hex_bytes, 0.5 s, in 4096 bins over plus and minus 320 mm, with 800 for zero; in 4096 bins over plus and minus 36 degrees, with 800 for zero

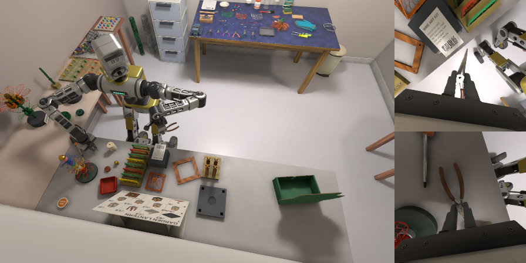R -748 1191 565, 0 100 0, 41 0 91, 15. L -250 1060 621, 0 100 0, -48 0 88, 17. Base. Camera 1232, -2 86 50, 100 2 0

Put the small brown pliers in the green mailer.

86389757F7EF8026A6FFF800800800800800800FCF800800800
